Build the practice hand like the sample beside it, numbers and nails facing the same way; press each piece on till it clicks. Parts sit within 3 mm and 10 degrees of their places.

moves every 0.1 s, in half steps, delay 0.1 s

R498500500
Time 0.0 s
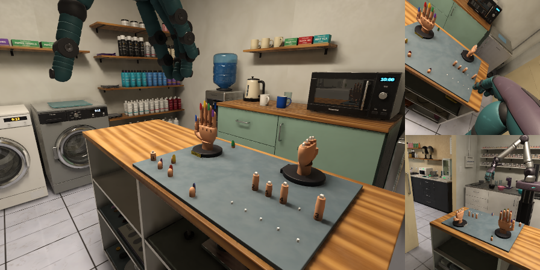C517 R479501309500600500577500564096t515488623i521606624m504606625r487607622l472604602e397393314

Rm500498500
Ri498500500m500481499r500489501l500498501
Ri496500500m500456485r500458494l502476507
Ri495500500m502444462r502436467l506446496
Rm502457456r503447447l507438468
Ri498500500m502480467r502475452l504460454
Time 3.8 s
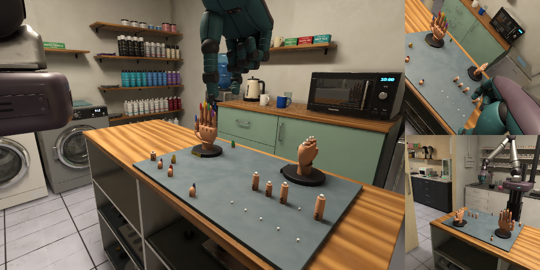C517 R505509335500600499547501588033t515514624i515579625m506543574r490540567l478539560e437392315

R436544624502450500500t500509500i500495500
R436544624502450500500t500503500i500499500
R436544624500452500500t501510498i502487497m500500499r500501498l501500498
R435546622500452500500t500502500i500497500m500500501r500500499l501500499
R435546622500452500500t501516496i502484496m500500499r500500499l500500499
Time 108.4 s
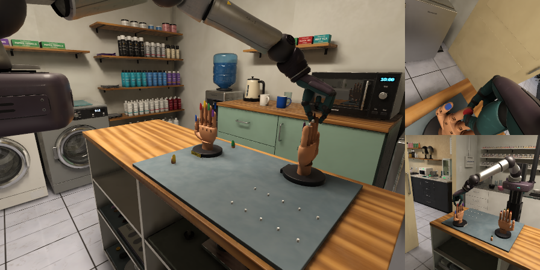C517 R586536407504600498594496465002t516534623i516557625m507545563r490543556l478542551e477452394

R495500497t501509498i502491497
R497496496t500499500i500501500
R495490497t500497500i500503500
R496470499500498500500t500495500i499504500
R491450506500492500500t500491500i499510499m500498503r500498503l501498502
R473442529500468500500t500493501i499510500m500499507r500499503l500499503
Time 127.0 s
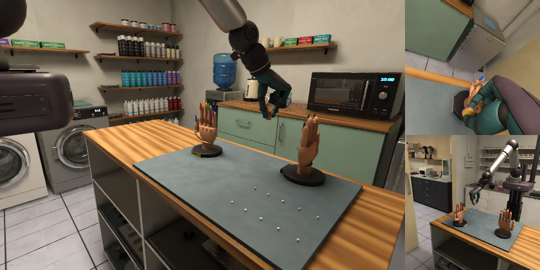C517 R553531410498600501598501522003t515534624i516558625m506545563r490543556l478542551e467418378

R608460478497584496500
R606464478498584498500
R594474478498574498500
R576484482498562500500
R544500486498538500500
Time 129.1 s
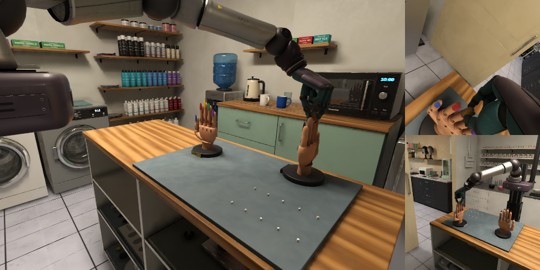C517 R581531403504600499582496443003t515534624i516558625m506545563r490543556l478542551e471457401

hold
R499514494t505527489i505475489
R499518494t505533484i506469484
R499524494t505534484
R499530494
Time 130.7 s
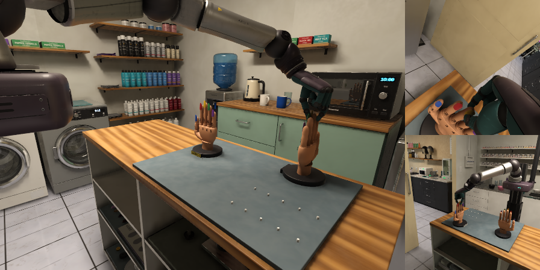C517 R582533403504600499582496443002t515534624i516558625m506545563r490543556l478542551e472458401

hold
R499508492t502518494i503483493
R499504492t499500500i500499500
R499500492t500498500i500502500
R497494493t500496500i499504500
R490476492t500490500i499511500m500500502r500499502l500499501
R479452488t500477500i499525500m500497504r500496504l501498505
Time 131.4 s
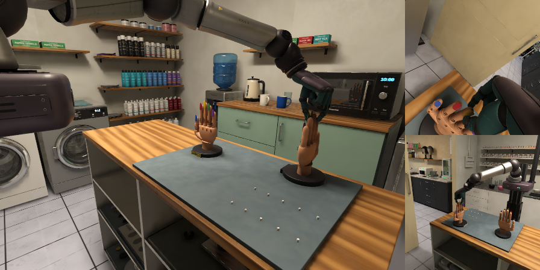C517 R581532403503600498582497443010t515529624i516563625m506545563r490543556l478542551e471456401

R451428479500500502500t500474500i499527500m500500505r500499505l500499503
R422420466501500504500t500481500m500500506r500497505l501498505
R409432460503500506500m500500506r500500506l500499504
R418452462t500498500i500502500m500500506l501499504
R447476475501500504500
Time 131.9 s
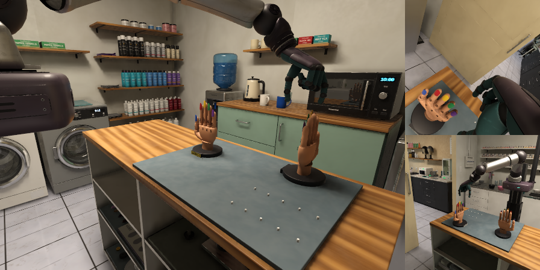C517 R566517396501600500582499443047t515504624i515589625m506543572r490540564l478539558e457438403

Rr500500502l501500502
Rl500500501
R499500496
hold
hold
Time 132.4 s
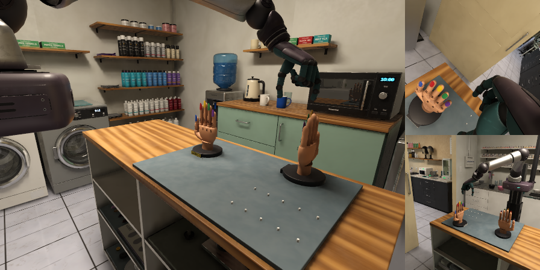C517 R563516395500600500582500443047t515504624i515589625m506544574r490540566l479539560e455436403

hold
hold
hold
hold
hold
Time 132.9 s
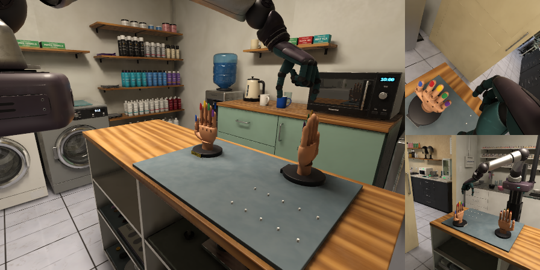C517 R563516395500600500582500443047t515504624i515589625m506544574r490540566l478539560e455436403

hold
hold
hold
hold
hold
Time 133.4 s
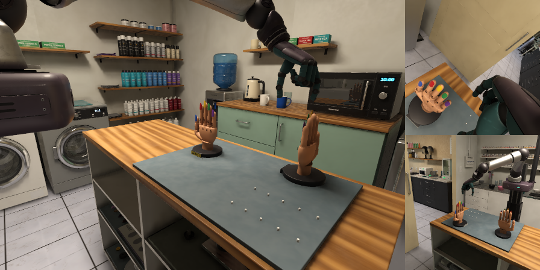C517 R563516395500600500582500443047t515504624i515589625m506544574r490540566l478539560e455436403

done
